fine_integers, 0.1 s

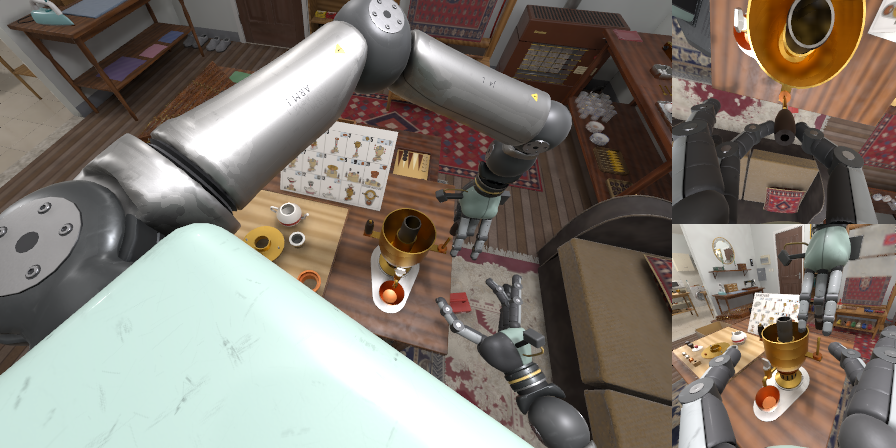R 409 -95 309, 58 81 -9, 81 -58 1, 103, tips 0 -61 145, 23 102 130, 0 60 147, -23 102 129. L 574 -16 300, 0 -1 -100, 87 49 0, 19, tips 0 20 145, 23 -78 145, 0 -16 147, -23 -82 144. Base. Head 35 58. Camera 108 35 870, 43 31 -85, 57 -82 0
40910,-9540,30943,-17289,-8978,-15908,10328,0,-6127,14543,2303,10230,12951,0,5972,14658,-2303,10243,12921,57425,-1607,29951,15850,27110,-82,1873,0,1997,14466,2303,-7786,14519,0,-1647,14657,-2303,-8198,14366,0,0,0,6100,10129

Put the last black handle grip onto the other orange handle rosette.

40931,-9546,30936,-17288,-8978,-15911,10385,0,-6140,14534,2303,10153,12976,0,5961,14645,-2303,10322,12866,57440,-1628,29316,15844,27113,-74,410,0,992,14129,2303,-7752,14534,0,52,13957,-2303,-8164,14384,-4,-5,-2,6100,10129
